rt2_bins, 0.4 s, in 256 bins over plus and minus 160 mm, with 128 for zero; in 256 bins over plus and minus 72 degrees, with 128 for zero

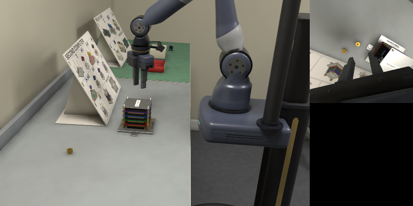R 411 -15 130, -1 0 -100, -70 71 1, 36. Base. Camera 263 1322 605, 6 -92 -38, -100 -8 4

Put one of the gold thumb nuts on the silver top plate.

0 129 116 82 128 128 159 172 128 128 128
